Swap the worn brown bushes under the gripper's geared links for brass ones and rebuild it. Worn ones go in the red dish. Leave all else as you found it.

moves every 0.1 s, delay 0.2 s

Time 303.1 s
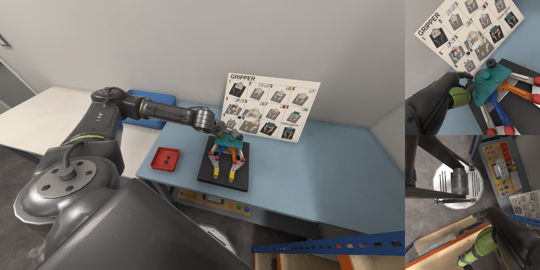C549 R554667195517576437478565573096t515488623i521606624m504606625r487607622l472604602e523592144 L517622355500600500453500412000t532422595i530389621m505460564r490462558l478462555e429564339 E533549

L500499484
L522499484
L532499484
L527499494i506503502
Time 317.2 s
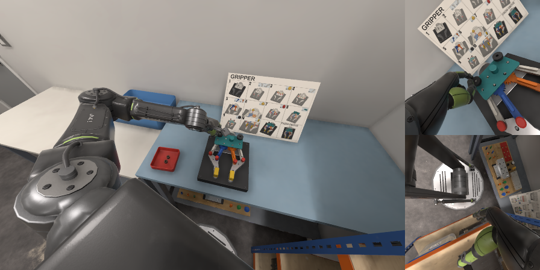C549 R554667195517576437478565573096t515488623i521606624m504606625r487607622l472604602e524592144 L511623354500600500452500412000t532422595i529390621m505460564r490462558l478462555e424564336 E533549

hold
hold
hold
L500493500
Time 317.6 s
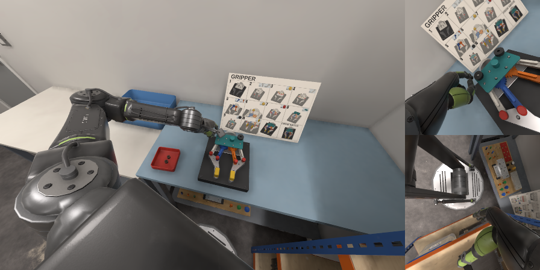C549 R554667195517576437478565573096t515488623i521606624m504606625r487607622l472604602e524592144 L509623354500600500452500412000t532422595i529390621m505460564r490462558l478462555e422564335 E533549

L503487500
L512484497e512492507
L523484494e522495512
L534489493
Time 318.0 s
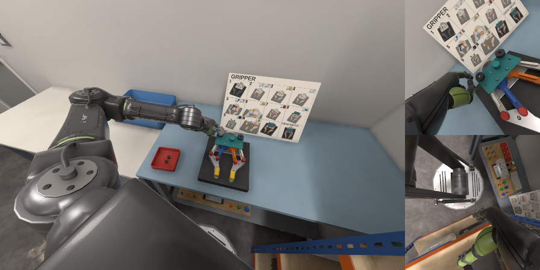C549 R554667195518576437478565573096t515488623i521606624m504606625r487607622l472604602e524592144 L510620354500600500452500412000t532422595i529390621m505460564r490462558l478462555e424562336 E533549

L540496491
L537501491
L531504493
L521508495
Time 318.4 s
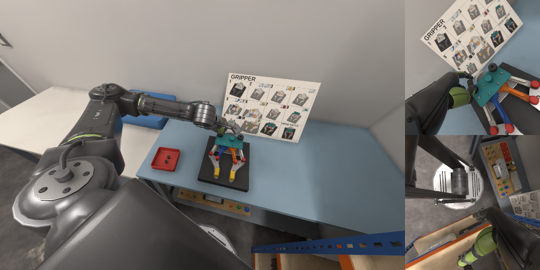C549 R554667195518576437478565573096t515488623i521606624m504606625r487607622l472604602e524592144 L522617351500600500452500412000t532422595i529390621m505460564r490462558l478462555e435563341 E533549

L512510497
L505508498
L501504499
hold
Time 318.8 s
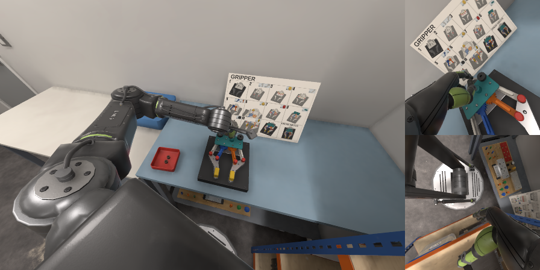C549 R554668195517576437478565573096t515488623i521606624m504606625r487607622l472604602e524592144 L532620349500600500452500412000t532422595i529390621m505460564r490462558l478462555e445567344 E533549

hold
hold
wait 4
L501502499
L503505498
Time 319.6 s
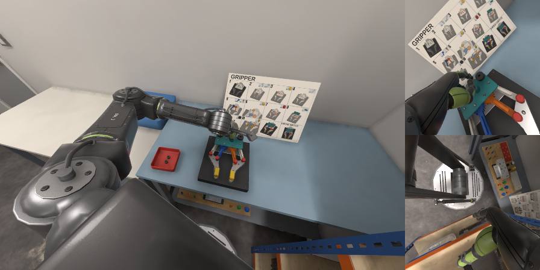C549 R554667195517576437478565573096t515488623i521606624m504606625r487607622l472604602e524592144 L532621348500600500452500412000t532422595i529390621m505460564r490462558l478462555e446567343 E533549

L511504492e513502502
L521501486e523501504
L527499484
L528499485i503502501
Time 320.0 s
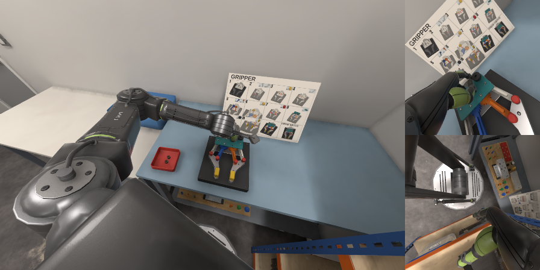C549 R554667195518576437478565573096t515488623i521606624m504606625r487607622l472604602e524592144 L535623347500600500453500412000t532422595i527389621m505460564r490462558l478462555e448568344 E533549

L516499504i505505502
L497499525i503507503
L476498519i502502501
L466499498
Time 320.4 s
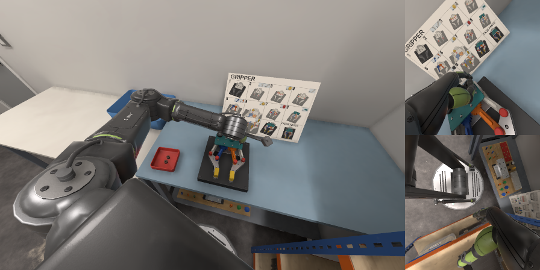C549 R554667195517576437478565573096t515488623i521606624m504606625r487607622l472604602e523592144 L542623347500600500453500412000t532422595i528389621m505460564r490462558l478462555e457569345 E533549

L485500486i500499500e489498499
L513500484
L528499484
L531499486i503500500
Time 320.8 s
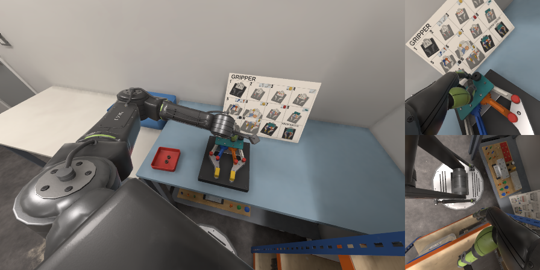C549 R555667195518576437478565573096t515488623i521606624m504606625r487607622l472604602e525592144 L536623346500600500453501412000t532422595i525389621m505460564r490462558l478462555e452568344 E533549

L518499504499503500500i507505502
L497499525i504507502
L476499518i501503501
L467499498i500501500e469496497
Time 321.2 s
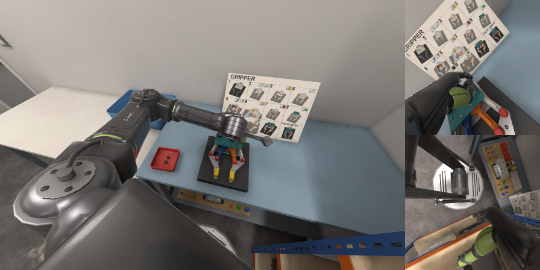C549 R554668195517576437478565573096t515488623i521606624m504606625r487607622l472604602e523592144 L542623347500600500452499412000t532422595i529389621m505460564r490462558l478462555e457569344 E533549

L485500487e489498499
L513499484e517502502
L528499483e531503503
L531499486i503501501
